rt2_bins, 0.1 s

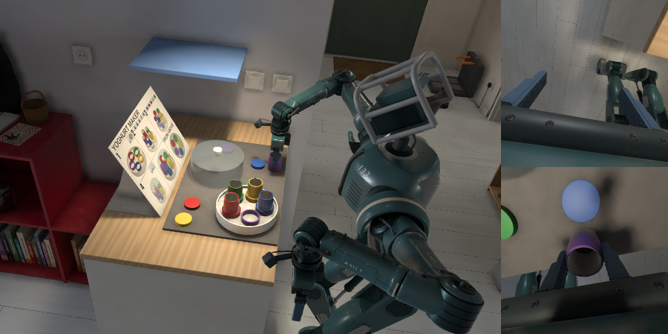R 373 -315 62, 1 0 -100, 0 -100 0, 49. L 273 396 177, 0 0 -100, 0 -100 0, 110. Base. Camera 369 1082 1065, 6 -80 -60, -99 -13 7

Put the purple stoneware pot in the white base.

0 128 130 141 128 128 128 169 128 128 128 128 128 128 0 128 128 128
